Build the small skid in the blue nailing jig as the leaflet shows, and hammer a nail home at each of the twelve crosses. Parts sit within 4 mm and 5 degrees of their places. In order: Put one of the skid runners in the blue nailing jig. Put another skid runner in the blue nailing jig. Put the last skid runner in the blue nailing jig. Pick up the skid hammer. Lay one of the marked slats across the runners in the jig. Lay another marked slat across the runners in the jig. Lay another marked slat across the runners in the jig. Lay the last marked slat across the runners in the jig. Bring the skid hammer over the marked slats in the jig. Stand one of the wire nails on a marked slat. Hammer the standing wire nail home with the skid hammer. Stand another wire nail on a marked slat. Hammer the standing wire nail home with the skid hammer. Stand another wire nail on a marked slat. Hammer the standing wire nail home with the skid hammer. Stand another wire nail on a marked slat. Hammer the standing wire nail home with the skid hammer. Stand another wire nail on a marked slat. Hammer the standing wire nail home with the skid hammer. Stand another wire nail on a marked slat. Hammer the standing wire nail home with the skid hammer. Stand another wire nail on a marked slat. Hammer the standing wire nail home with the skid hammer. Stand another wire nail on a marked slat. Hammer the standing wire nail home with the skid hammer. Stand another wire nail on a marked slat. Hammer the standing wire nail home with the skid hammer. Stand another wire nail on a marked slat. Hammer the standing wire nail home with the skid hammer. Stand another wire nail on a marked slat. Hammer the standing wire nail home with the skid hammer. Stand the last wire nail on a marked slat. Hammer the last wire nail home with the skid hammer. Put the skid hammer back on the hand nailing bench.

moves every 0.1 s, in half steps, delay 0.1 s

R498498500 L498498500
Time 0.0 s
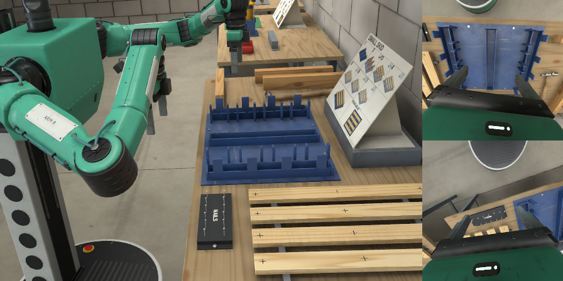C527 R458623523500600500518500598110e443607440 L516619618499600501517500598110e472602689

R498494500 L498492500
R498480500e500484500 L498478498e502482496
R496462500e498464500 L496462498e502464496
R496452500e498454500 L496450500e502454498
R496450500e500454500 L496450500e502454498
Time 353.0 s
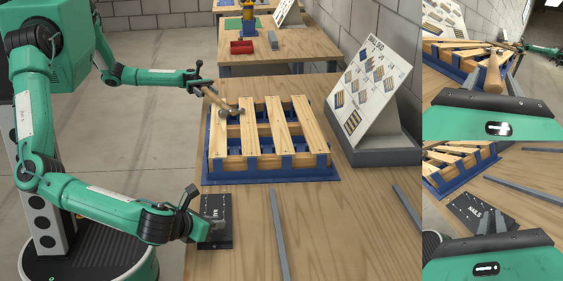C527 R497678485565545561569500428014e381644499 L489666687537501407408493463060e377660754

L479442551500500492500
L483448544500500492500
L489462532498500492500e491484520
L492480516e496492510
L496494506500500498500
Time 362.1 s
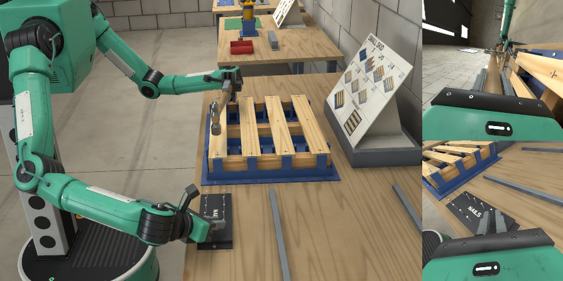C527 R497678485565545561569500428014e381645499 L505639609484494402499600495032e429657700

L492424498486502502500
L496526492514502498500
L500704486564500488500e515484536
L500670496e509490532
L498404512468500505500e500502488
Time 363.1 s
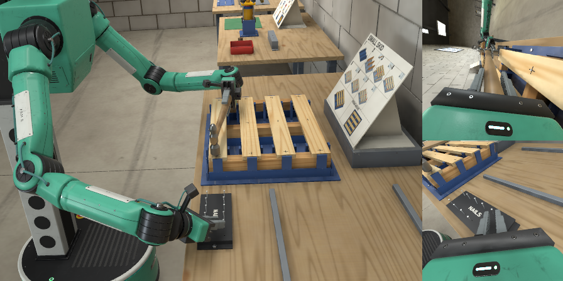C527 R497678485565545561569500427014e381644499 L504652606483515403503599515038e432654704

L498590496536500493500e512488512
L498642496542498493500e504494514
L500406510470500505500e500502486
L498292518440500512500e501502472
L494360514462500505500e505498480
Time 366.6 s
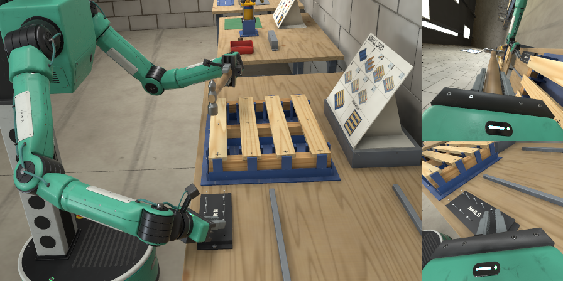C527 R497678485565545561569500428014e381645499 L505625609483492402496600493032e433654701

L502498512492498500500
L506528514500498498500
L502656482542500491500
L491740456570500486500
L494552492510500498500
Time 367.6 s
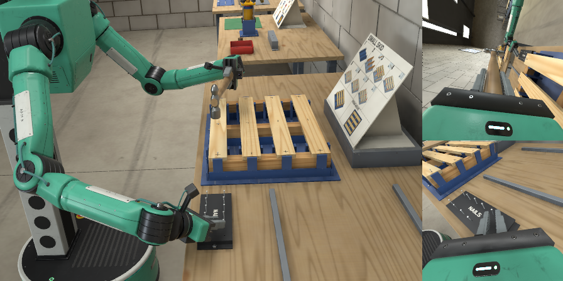C527 R497678485565545561569500428014e381644499 L506632610483497401498600498031e433654702

L496550492514500498500e502500498
L503318544442500512500
L505308552444500510500
L501434534482500501500
L491642474542500493500
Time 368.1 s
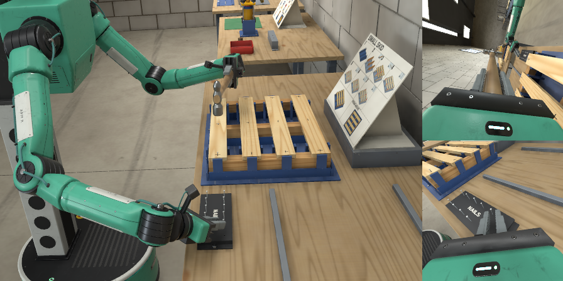C527 R497678485565545561569500428014e381644499 L506627611483492402497600493032e433653702

L489734446572500486500
L494548488512500498500
L503316542442500512500e500502494
L505308550446500509500e508494500
L499408526474502503500e508494494
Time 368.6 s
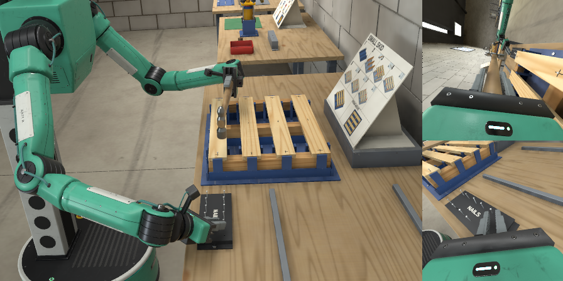C527 R497678485565545562569500428014e381644499 L506630610484496401497600496032e432654703

Le500500492
L500492500494500500500
L496492500
L482494492494500502500
L472524483504500504500
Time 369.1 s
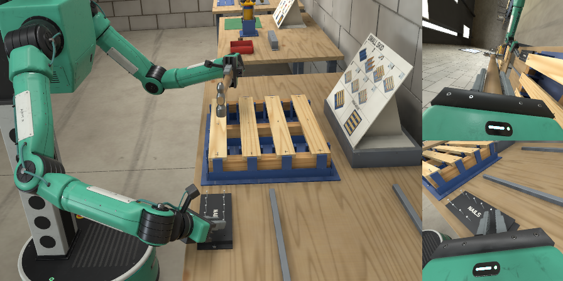C527 R497678485565545561569500428014e381644499 L506627611483493402496600493032e433653703

L479654473546500497500
L495740476572500490500
L502550500512500498500
L497324520450500509500
L497306524454500507500
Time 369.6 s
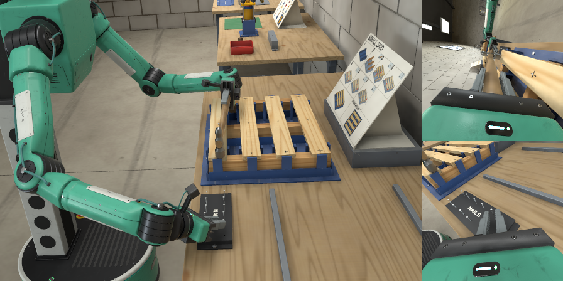C527 R497678485565545561569500428014e381644499 L503646606484508402496600509034e430656703

L494432512484502500500
L500646490544500493500e513490524
L505742480574500488500e519482525
L502552500514500500500e506494504
L494316518444500510500e495506478
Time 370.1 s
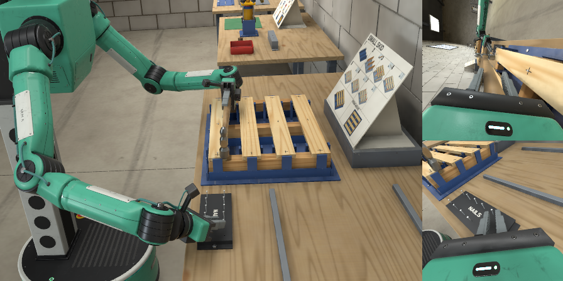C527 R497678485565545561569500428014e381644499 L503656606484522404499598522044e432654705

L493308522448500507500e501502480
L494432512482500500500e506496492
L500644488542500495500e506494514
L505736480572500488500e516488514
L502552500514500498500e504498500
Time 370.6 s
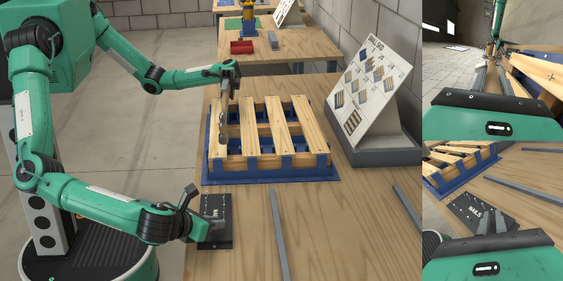C527 R497678485565545561569500427014e381644499 L503649606483516403498599517033e432654704

L495318520444500512500e495506478
L493308522452500509500e502500482
L494406514
L496486506496500500500
hold
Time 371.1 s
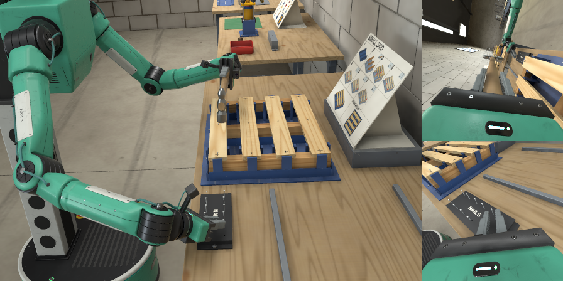C527 R497678485565545561569500427014e381644499 L503628609483497401494600498032e432654703

L496492502492500500500
L482488502488500496500
L470484505486500492500
L464484507486500492500
L470512505496500492500
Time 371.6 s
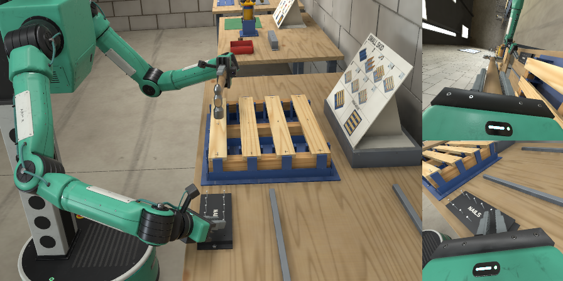C527 R497678485565545561569500428014e381644499 L500626609483494402498600494032e430656703

L488644492540500493500
L504740488570500494500
L504552502512500500500
L494320514448500505500
L492306514454500503500
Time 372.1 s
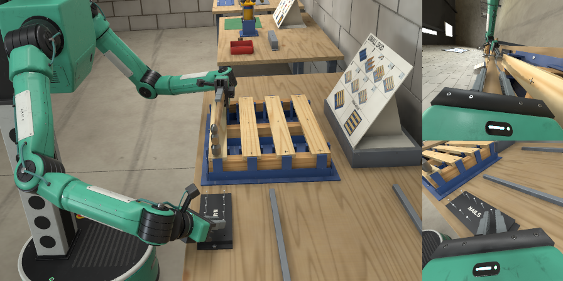C527 R497678485565545561569500428014e381644499 L498644608483505402501600505035e426659705

L492408510478500501500
hold
hold
hold
hold
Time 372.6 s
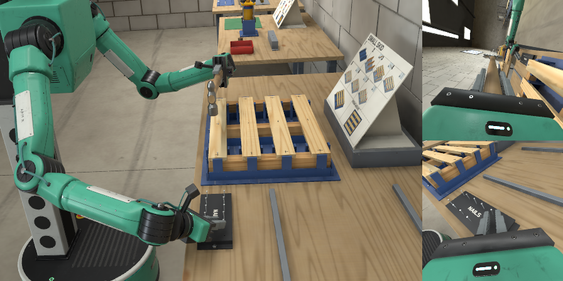C527 R497678485565545561569500428014e381644499 L497625610483492402500600492032e427658703

L494492502492500500500
hold
L496494502492500500500
hold
hold
L500494498498500500500
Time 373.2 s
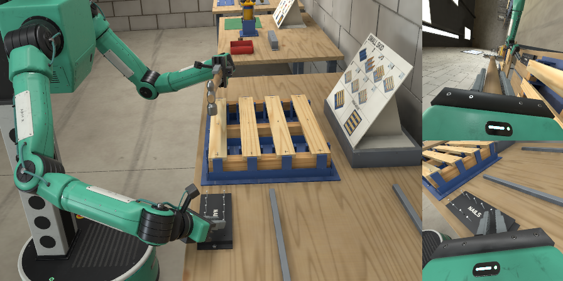C527 R497678485565545561569500428014e381644499 L497625609483491402501600491032e427659703

L504520494510500498500e518486514
L506650484548500495500e521482533
L506742488572500494500e517484526
L502550502512500500500e502498500
L494348512456500507500e499504480
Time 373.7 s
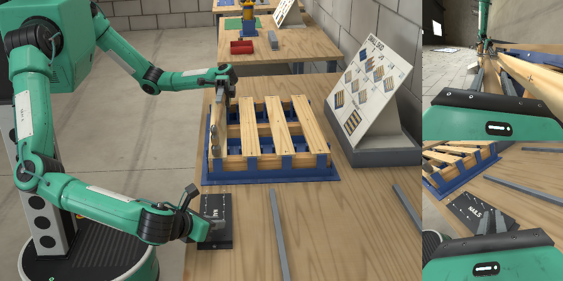C527 R497678485565545561569500428014e381644499 L498653607483519403504598519041e430656708

L498466502510500500500e514490504
L502656494564500492500e518482516
L502552506518498500500e502496506
L496322516446500505500e497504478
L494314516450500505500
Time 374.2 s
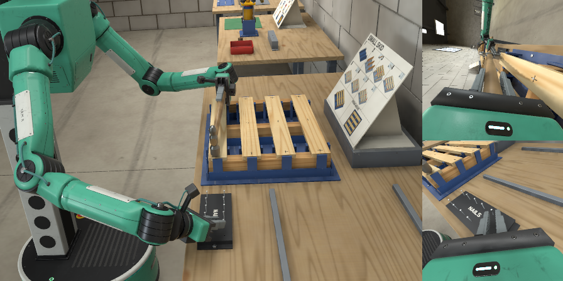C527 R497678485565545561569500428014e381644499 L499643607484512402502599512034e429656707

L494408510
hold
L500494504496500500500
L498496502492500500500
L500494504
